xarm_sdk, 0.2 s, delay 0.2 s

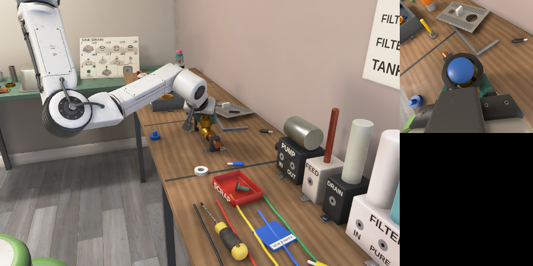R 783 -1 83, 43 56 -71, 80 -60 0, 45. Camera 408 -967 497, 31 86 -41, 94 -35 -1
arm.set_servo_cartesian([783.0, -1.5, 82.7, 179.7, -44.9, 53.0])
arm.set_gripper_position(411)

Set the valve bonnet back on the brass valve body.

arm.set_servo_cartesian([783.1, -2.0, 81.3, 179.7, -44.9, 14.4])
arm.set_gripper_position(322)
